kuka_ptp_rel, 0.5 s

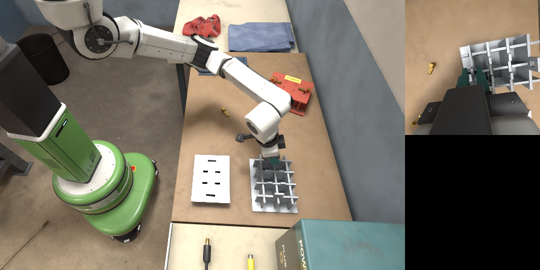R joints -51 57 89 97 -40 -82 -52, 851 -24 82, 36 5 -93, 13 -99 0, 20. Torso joints 564. Base. Camera 699 -463 823, -13 55 -83, 98 18 -3

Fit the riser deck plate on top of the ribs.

PTP_REL {A1 -1.09, A2 0.02, A3 -3.95, A4 11.84, A5 0.38, A6 -6.01, A7 -10.35}
GRIP(48.9)
